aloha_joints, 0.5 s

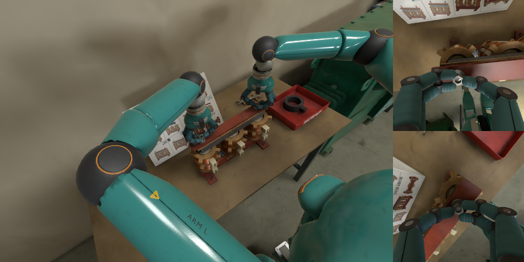R joints 99 53 -66 93 94 -97 -154, 511 -138 232, 1 -2 -100, -81 -59 0, 9, tips 0 -16 129, 12 13 131, -12 7 130. L joints 124 52 -102 90 114 -76 137, 515 122 234, -1 2 -100, -17 -99 -2, 9, tips 0 14 129, 12 -12 130, -12 -11 130. Torso joints 453. Base. Camera 153 271 755, 60 -22 -77, -52 -84 -16
[2.163, 0.916, -1.787, 1.574, 1.993, -1.326, 2.384, 0.07, 0.000, 0.014, 0.129, 0.012, -0.012, 0.130, -0.012, -0.011, 0.130, 1.735, 0.930, -1.151, 1.623, 1.634, -1.695, -2.695, 0.07, 0.000, -0.016, 0.129, 0.012, 0.013, 0.131, -0.012, 0.007, 0.130, 0.453, 0.000, 0.000, 0.000]

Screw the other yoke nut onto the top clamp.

[2.156, 0.916, -1.783, 1.579, 1.985, -1.324, 2.351, 0.00, 0.000, 0.012, 0.128, 0.012, -0.009, 0.129, -0.012, -0.007, 0.128, 1.735, 0.930, -1.150, 1.622, 1.634, -1.695, -2.652, 0.00, 0.000, -0.013, 0.128, 0.012, 0.008, 0.128, -0.012, 0.006, 0.129, 0.452, 0.000, 0.000, 0.000]
